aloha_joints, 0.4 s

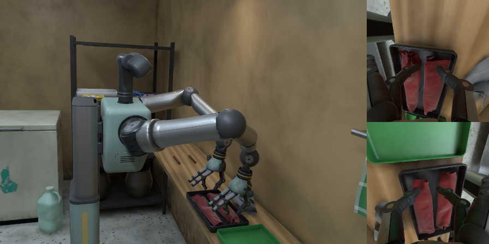R joints 118 46 -130 109 -72 22 -33, 457 -291 63, -19 0 -98, -98 -1 19, 33, tips 0 -26 145, 23 103 129, 0 25 147, -23 101 130. L joints 106 -1 -111 88 -69 28 -2, 454 -59 62, -19 0 -98, 98 0 -19, 33, tips 0 26 145, 23 -102 130, 0 -25 147, -23 -103 129. Torso joints 710. Base. Camera -122 -1311 691, 31 92 -23, 95 -30 6
[1.853, -0.010, -1.942, 1.533, -1.208, 0.483, -0.030, 0.26, 0.000, 0.026, 0.145, 0.023, -0.102, 0.130, 0.000, -0.025, 0.147, -0.023, -0.103, 0.129, 2.060, 0.795, -2.260, 1.896, -1.260, 0.378, -0.577, 0.26, 0.000, -0.026, 0.145, 0.023, 0.103, 0.129, 0.000, 0.025, 0.147, -0.023, 0.101, 0.130, 0.710, 0.000, 0.000, 0.000]

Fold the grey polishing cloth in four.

[1.917, 0.049, -1.917, 1.618, -1.217, 0.441, -0.004, 0.27, 0.000, 0.026, 0.145, 0.023, -0.102, 0.130, 0.000, -0.025, 0.147, -0.023, -0.103, 0.129, 2.112, 0.794, -2.219, 1.917, -1.267, 0.346, -0.542, 0.27, 0.000, -0.027, 0.145, 0.023, 0.102, 0.129, 0.000, 0.025, 0.147, -0.023, 0.103, 0.129, 0.710, 0.000, 0.000, 0.000]
